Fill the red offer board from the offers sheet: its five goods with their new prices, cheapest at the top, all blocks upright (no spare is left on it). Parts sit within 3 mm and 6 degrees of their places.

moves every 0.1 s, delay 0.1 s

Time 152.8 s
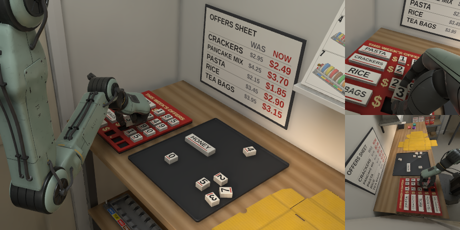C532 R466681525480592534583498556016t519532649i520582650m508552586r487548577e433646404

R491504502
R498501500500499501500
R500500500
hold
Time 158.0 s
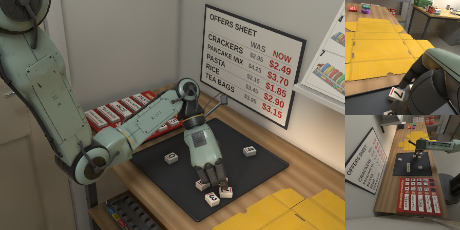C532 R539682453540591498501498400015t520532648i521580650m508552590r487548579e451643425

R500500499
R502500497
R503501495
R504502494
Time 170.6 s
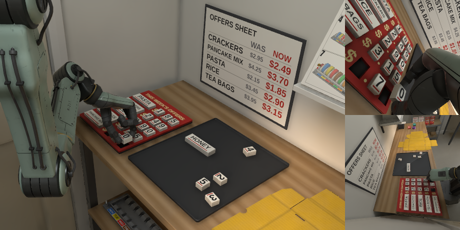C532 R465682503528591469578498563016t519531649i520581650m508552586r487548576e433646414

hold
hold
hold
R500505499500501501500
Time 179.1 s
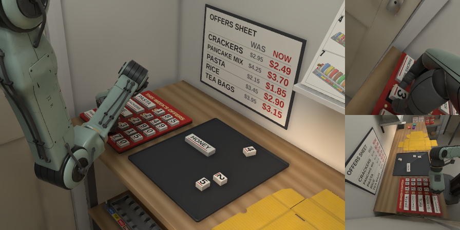C532 R452682519498600501438498579011t519535649i521577650m508553587r487549577e440645422

hold
R500505501499501498500
R500509501498502496500
R499509500
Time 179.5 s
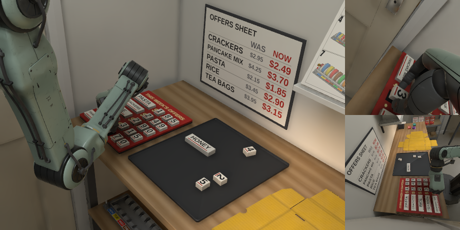C532 R452683519500600501439499579011t519535649i521577650m508553587r487549577e440645421

R499506499
R500503500
R500501500
hold
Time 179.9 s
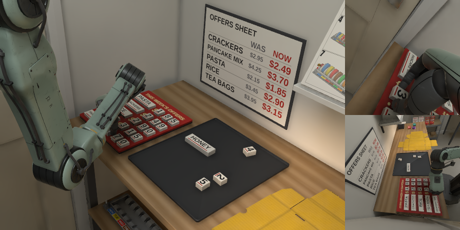C532 R452686519502600499440501580011t519535649i521577650m508553587r487549577e440645421

hold
Rt500501500i500499500
Rt500501500i500501500
Rt500499500
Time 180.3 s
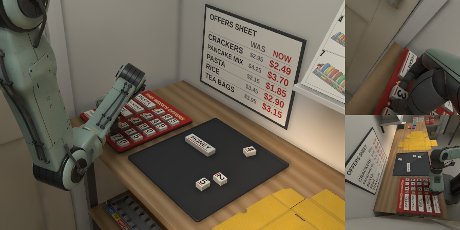C532 R452686519502600500440501580011t519534649i521577650m508553587r487549577e440645421

hold
Rt500499500i500502500
Rt500499500
Rt500497500i499504500
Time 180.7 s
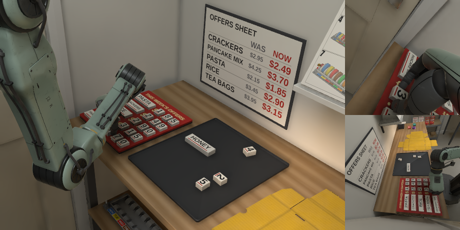C532 R452686519502600499440501580012t519534649i521578649m508553587r487549577e440645421

R499500501
R499496502t500497500i499504501
R500489501
R500483500i500499500m500500501r500500501
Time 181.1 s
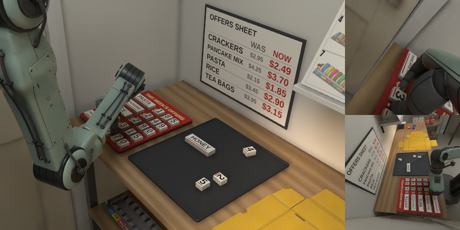C532 R451685519502600499440502580017t519531649i520582650m508553587r487549577e440645421

R500480500m500500502r500499502
R503481500500501500500t501497500i500502500
R507486500500504500500t500494500i499506500m500500502
R515485500500510501500t500491500i499509500r500500501
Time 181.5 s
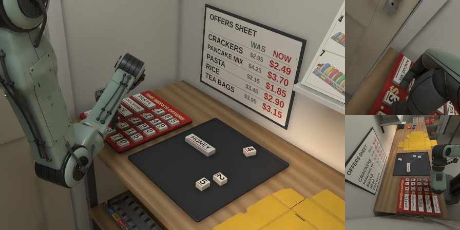C532 R452677519502600500440501580018t519530649i520582650m508552588r487548579e440644423

R525479499500516501500t500490500i499511500
R531473498501520501500t500489500i500511500
R532472498501521501500t500489500i500511500
R527476498501518501500t500489500i500511500
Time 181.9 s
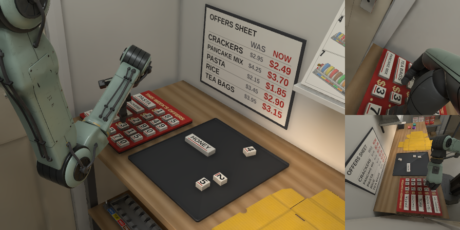C532 R462668519500600500460500592036t519518649i519595650m508552589r487548579e442644422

R519483499501512500500t500489500i500511500
R511491500500507500500t500489500i500511500
R504497500t500489500i500510500
hold
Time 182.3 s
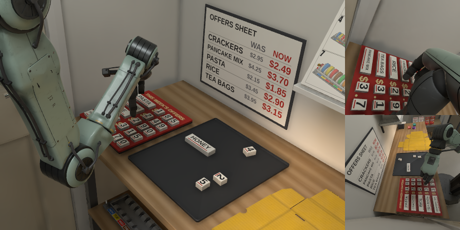C532 R471660518499600502480498598057t519504649i519609650m508552589r487548579e443644423

hold
hold
hold
hold
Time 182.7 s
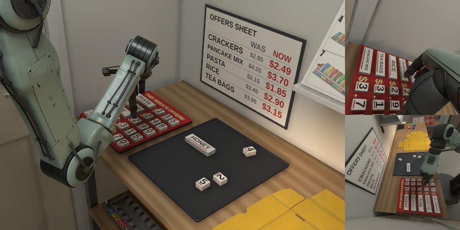C532 R471660518499600502480498598068t519496649i519616650m508552589r487548579e444644423

hold
hold
hold
hold
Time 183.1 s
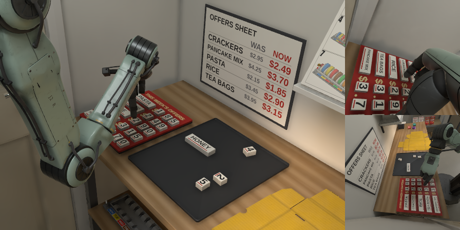C532 R471660518499600502480498598068t519496649i519616650m508552589r487548579e444644423

done
